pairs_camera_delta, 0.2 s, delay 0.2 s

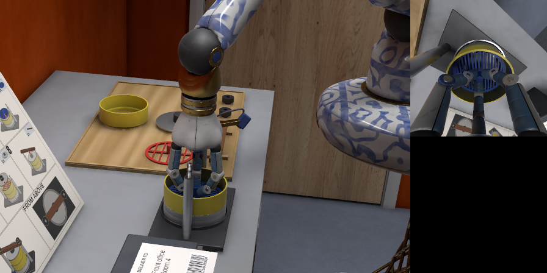R -18 89 1180, -5 90 43, -7 43 -90, 8, tips 0 -11 146, 12 7 146, -10 6 146. Base. Camera 1459, 5 -90 -44

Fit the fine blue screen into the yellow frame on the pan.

position x=+0 y=+1 z=+0 rotation rx=+0.0 ry=+0.0 rz=+0.1 grip=+5 thumb thumb_x=+0 thumb_y=-4 thumb_z=+0 index index_x=+3 index_y=+2 index_z=+1 middle middle_x=-3 middle_y=+2 middle_z=+1 | base forward=+0 left=+0 turn_left=+0.0
